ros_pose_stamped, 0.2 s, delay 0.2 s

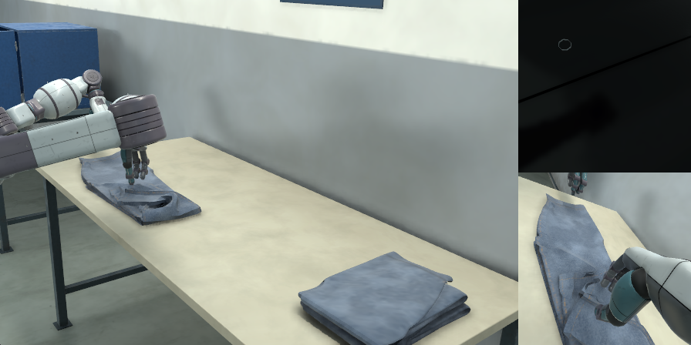R 696 33 94, 1 0 -100, 74 67 0, 39, tips 21 29 153, 29 88 154, 6 88 154. L 783 537 105, -1 -11 -99, 0 99 -11, 50, tips 22 -23 154, 30 -93 155, 6 -93 155. Base. Camera -68 -1657 733, 58 75 -32, 80 -60 3
right_pose: {position: {x: 0.6964, y: 0.0328, z: 0.0937}, orientation: {x: 0.406, y: 0.914, z: 0.000, w: 0.004}}
right_gripper: {position: 0.0387}
right_thumb: {thumb_x: 0.0212, thumb_y: 0.0287, thumb_z: 0.1526}
right_index: {index_x: 0.0295, index_y: 0.0877, index_z: 0.1540}
right_middle: {middle_x: 0.0060, middle_y: 0.0878, middle_z: 0.1543}
left_pose: {position: {x: 0.7827, y: 0.5375, z: 0.1051}, orientation: {x: -0.002, y: -0.998, z: 0.057, w: 0.006}}
left_gripper: {position: 0.0498}
left_thumb: {thumb_x: 0.0217, thumb_y: -0.0228, thumb_z: 0.1535}
left_index: {index_x: 0.0299, index_y: -0.0932, index_z: 0.1546}
left_middle: {middle_x: 0.0060, middle_y: -0.0929, middle_z: 0.1546}
base: {forward: 0.0000, left: 0.0000, turn_left: 0.000}

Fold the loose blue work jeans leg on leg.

right_pose: {position: {x: 0.6959, y: 0.0331, z: 0.0571}, orientation: {x: 0.388, y: 0.921, z: 0.002, w: 0.003}}
right_gripper: {position: 0.0394}
right_thumb: {thumb_x: 0.0210, thumb_y: 0.0282, thumb_z: 0.1527}
right_index: {index_x: 0.0295, index_y: 0.0880, index_z: 0.1540}
right_middle: {middle_x: 0.0059, middle_y: 0.0881, middle_z: 0.1542}
left_pose: {position: {x: 0.7828, y: 0.5373, z: 0.1050}, orientation: {x: -0.002, y: -0.998, z: 0.057, w: 0.007}}
left_gripper: {position: 0.0494}
left_thumb: {thumb_x: 0.0218, thumb_y: -0.0226, thumb_z: 0.1535}
base: {forward: 0.0001, left: 0.0000, turn_left: 0.000}
